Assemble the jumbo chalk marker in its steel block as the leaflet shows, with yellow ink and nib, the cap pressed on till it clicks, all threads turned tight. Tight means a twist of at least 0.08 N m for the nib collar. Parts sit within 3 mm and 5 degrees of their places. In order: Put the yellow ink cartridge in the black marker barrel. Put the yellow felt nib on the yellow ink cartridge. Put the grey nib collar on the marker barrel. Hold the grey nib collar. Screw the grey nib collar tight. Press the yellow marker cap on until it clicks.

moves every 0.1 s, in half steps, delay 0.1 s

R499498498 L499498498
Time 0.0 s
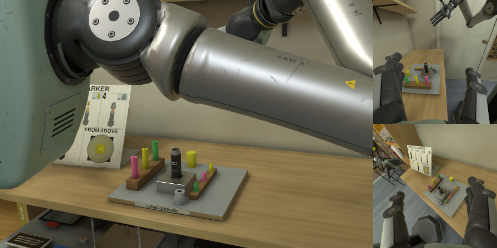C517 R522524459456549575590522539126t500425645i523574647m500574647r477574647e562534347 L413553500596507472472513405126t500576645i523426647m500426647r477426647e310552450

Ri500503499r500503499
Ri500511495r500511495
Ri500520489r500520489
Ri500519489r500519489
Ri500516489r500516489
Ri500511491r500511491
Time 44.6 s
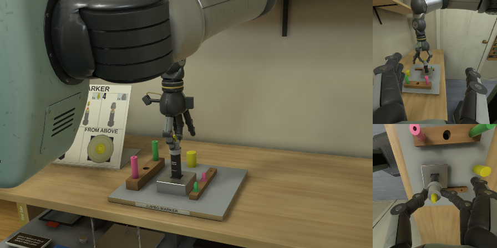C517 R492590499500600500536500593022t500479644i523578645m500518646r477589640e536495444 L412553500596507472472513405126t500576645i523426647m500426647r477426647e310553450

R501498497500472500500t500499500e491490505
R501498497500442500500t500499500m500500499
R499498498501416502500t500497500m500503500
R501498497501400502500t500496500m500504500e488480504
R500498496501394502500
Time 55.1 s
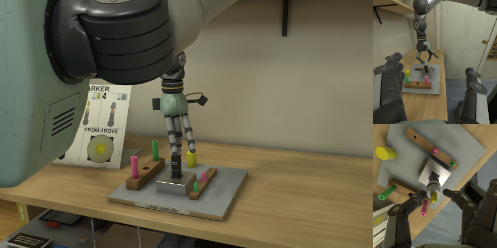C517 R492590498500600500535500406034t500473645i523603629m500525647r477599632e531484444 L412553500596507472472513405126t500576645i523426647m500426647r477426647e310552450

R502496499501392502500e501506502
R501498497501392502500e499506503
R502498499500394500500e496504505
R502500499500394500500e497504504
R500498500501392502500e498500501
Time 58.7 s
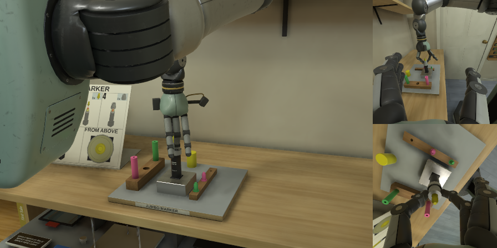C517 R492590498500600500510500401020t500480644i523583643m500518646r477587642e535492444 L412553500596507472472513405126t500576645i523426647m500426647r477426647e310553450

R501498497500538500500
R500498496500528500500e493494504
R500498496500516500500
hold
hold
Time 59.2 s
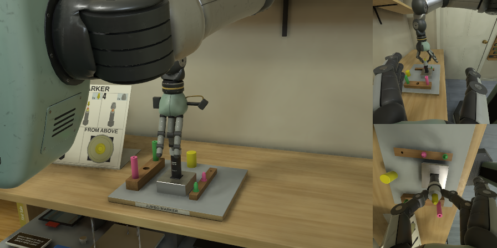C517 R493590498499600500479500402020t500480644i523582644m500518646r477587642e535492444 L412553500596507472472513405126t500576645i523426647m500426647r477426647e310553450

R501498497500502500500t500517494i500499500m500474489r500502499
Rt500506498m500491497r500501500
Rt500499500i500501500m500499500
Ri500501500m500500499
R501498497500502500500m500500499
Rt500500499m500500499
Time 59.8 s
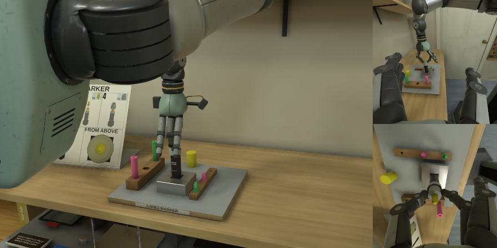C517 R492590498499600500478499403024t500478644i523583644m500520646r477586642e535493444 L412553500596507472472513405126t500576645i523426647m500426647r477426647e310553450

R501490497t500497500i500501499m500503500
R501478497502496499500t500493500i500507495m500508500r500507496
R501470497501488497500t500488500i500512493m500511500r500506496
R500466500500478496500t500491500i500513491m500508500r500510493e479466506
R503460505499470494500t500496500i500512491r500508494e468450507
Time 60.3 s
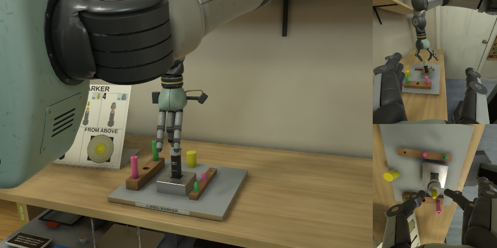C517 R493586498501600500483500401041t500470644i523592638m500528646r477591639e535490443 L412553500596507472472513405126t500576645i523426647m500426647r477426647e310553450

R505456511498468492500i500507494e465450507
R507458519500466491500i500509493r500504496
R509464527500464491500i500506495r500504497
R510476533500464491500r500507494
R514486540503466492500
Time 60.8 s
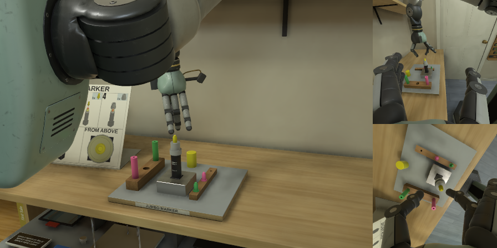C517 R494575504509600501516499401046t500468644i523602630m500531646r477597634e527479445 L412553500596507472472513405126t500576645i523426647m500426647r477426647e310552450

R515496542503466492500r500504496
R515506542503464492500
R513514538503464492500
R515518537505466493500
R514520536505466493500
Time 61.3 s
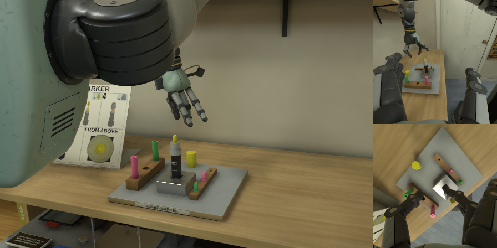C517 R498577516515599506547498412046t500468644i523602629m500531646r477602629e519478449 L412553500596507472472513405126t500576645i523426647m500426647r477426647e310552450

R513522534505464493500e488522513
R512526532506464495500e497530513
R512528532508466494500e505536511
R513532529508466494500e507538510
R512534528506466495500e505532506
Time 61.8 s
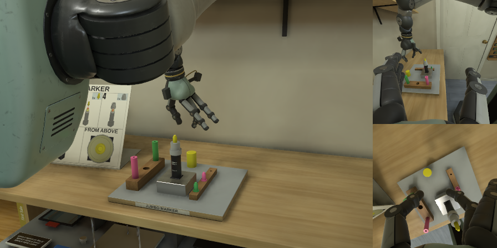C517 R501584526518597517573498432046t500468644i523602629m500531646r477602629e518484452 L412553500596507472472513405126t500576645i523426647m500426647r477426647e310552450

R511534526509464495500
R509536522509464495500e511530503
R510538520509464495500e516534501
R509540518507466496500e517534498
R507538514508466498500e522536495
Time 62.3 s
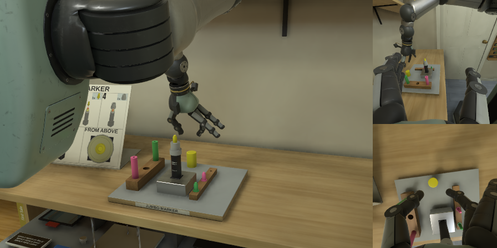C517 R503594534515595529592497460046t500468644i523602629m500531646r477602629e521492452 L412553500596507472472513405126t500576645i523426647m500426647r477426647e310553450

R505540511508468498500e524542494
R505534504508474498500e527540491
R503526501506480499500e524536490
R502516499504486500500
R501510497503492501500
